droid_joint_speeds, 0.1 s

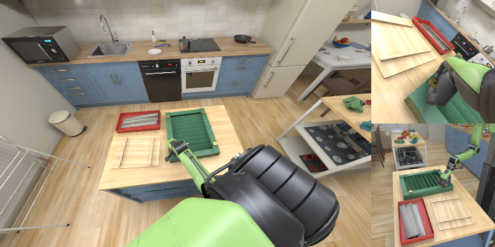R joints -4 3 95 -54 5, 466 -177 53, 0 0 -100, 100 -6 0, 14, tips 19 27 106, 17 68 108, 7 44 71, -10 41 64. Torso joints 920. Base. Head -35 52. Camera 112 -43 818, 51 -35 -79, -57 -82 0

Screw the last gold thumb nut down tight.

[0.00, 0.00, 0.00, 0.00, 0.00, 0.85, -0.056, 0.012, -0.002, 0.048, -0.012, 0.000, 0.000, 0.000, 0.000, 0.000, 0.000, 0.000, 0.000, 0.000, 0.000, 0.00, 0.00, 0.00]
